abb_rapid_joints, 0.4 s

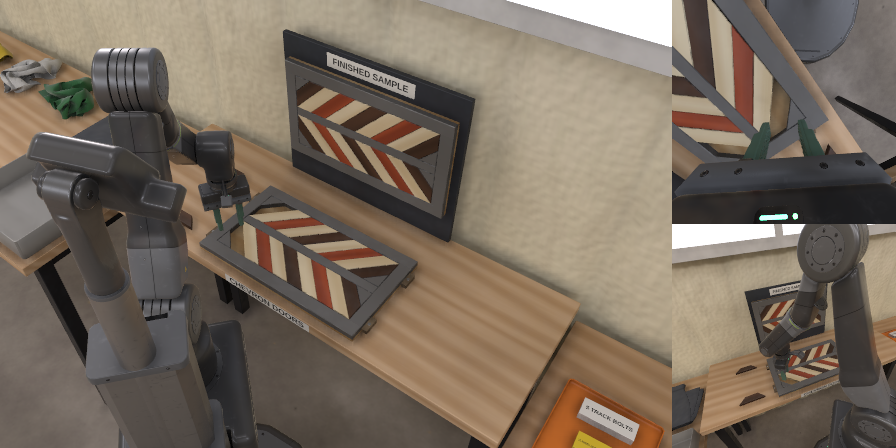R joints 12 28 109 -1 43 161, 405 -140 80, 0 -1 -100, -13 99 -1, 39. Torso joints 478. Base. Camera -690 -170 1124, 70 -15 -70, -21 -98 -1
MoveAbsJ [11.8,28.0,109.3,-0.5,42.5,161.3], vmax, fine, tool0;
g_MoveTo 39.1;
Set_torso [477.9];
Set_base [0.0,0.0,0.0];

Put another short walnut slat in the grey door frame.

MoveAbsJ [1.8,31.8,102.2,-0.2,46.0,153.7], vmax, fine, tool0;
Set_base [-0.1,0.2,0.0];
